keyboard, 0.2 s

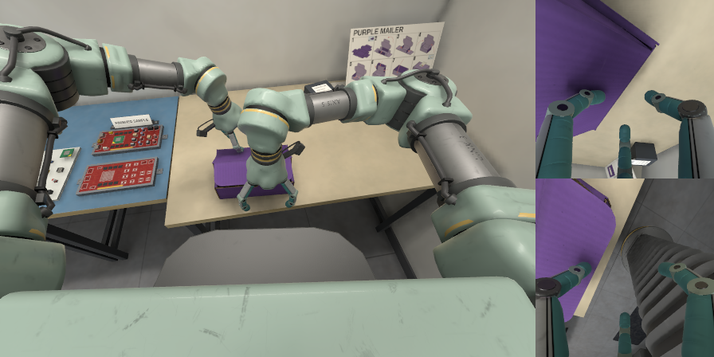R -2 458 241, 0 100 -6, 9 -6 -99, 104, tips 0 -60 147, 52 30 146, -52 30 146. L -94 503 480, 21 97 14, -89 13 43, 64, tips 0 40 147, 35 -20 147, -34 -20 147. Base. Head -2 57. Camera 631, 0 85 53, 100 0 0

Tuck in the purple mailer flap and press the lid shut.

R> a1 f17 w6 i3 L> z3 index 1 0 0
